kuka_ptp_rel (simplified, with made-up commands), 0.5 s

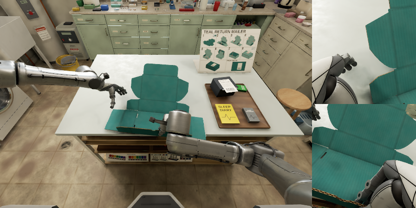R joints 30 30 -65 131 13 -100 102, 452 -25 853, -14 30 -94, 95 -24 -22, 0, tips 16 36 134, 25 48 134, 6 53 133, -11 56 131. L joints 76 60 -101 97 97 -29 54, 639 203 865, -42 -45 -79, -90 12 41, 104, tips 6 39 115, 25 -142 112, 7 -143 112, -11 -143 108. Torso joints 758. Base. Head 0 50. Camera 133 1 1452, 64 0 -77, 0 -100 0

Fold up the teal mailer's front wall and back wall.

R: PTP_REL {A1 -0.08, A2 -0.70, A3 -0.24, A4 -0.32, A5 -0.95, A6 -0.76, A7 0.98}
L: PTP_REL {A1 0.09, A2 -1.52, A3 0.50, A4 -0.70, A5 -0.16, A6 -0.50, A7 0.00}
L: GRIP(103.5)
